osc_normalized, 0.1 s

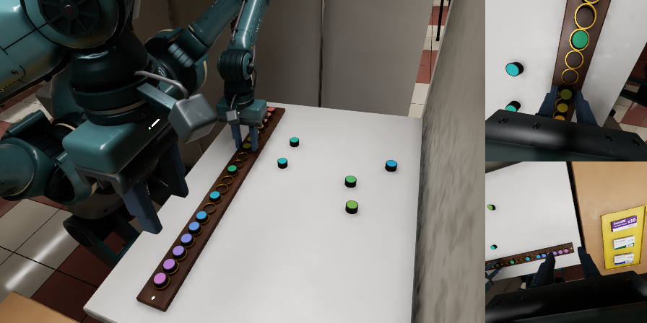R 400 -311 280, 0 0 -100, 0 -100 0, 44. L 287 106 33, 0 0 -100, -100 0 0, 32. Base. Camera 607 -492 532, -38 67 -63, 91 40 -12

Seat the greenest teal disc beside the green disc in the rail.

[0.000, 0.000, 0.000, 0.000, 0.000, 0.000, 0.21, 0.003, -0.003, 0.006, 0.000, 0.000, 0.000, 0.19, 0.000, 0.000, 0.000]
